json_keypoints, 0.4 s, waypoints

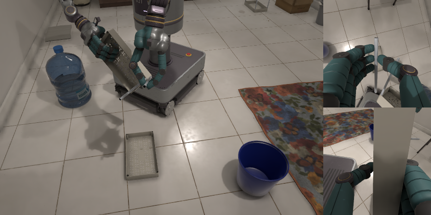R 497 35 587, -3 86 -51, 99 10 11, 0, tips 0 -18 232, 37 8 231, 0 7 229, -37 6 230. L 680 428 661, 44 9 -89, 48 -87 15, 6, tips 0 15 231, 37 -19 234, 0 -19 234, -37 -20 234. Camera 1332 999 1291, -59 -44 -68, -58 81 -2
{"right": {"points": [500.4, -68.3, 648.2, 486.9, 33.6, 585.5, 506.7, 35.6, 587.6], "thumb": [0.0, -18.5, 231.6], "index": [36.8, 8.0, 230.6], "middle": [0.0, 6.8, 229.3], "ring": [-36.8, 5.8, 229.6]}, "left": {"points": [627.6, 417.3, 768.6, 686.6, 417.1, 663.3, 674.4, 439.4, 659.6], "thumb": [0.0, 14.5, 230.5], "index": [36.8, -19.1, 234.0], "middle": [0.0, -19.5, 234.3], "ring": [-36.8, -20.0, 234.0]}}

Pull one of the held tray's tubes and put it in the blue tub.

{"right": {"points": [500.5, -68.7, 647.9, 487.1, 33.5, 585.8, 506.9, 35.5, 588.0], "thumb": [0.0, 4.7, 220.3], "index": [36.9, -3.8, 225.2], "middle": [0.0, -4.4, 224.1], "ring": [-36.9, -1.7, 226.8]}, "left": {"points": [566.0, 533.6, 715.6, 628.1, 556.3, 614.9, 616.2, 572.3, 613.2], "thumb": [0.0, -6.7, 219.9], "index": [36.9, -7.3, 229.7], "middle": [0.0, -7.5, 229.9], "ring": [-36.9, -9.4, 230.7]}}
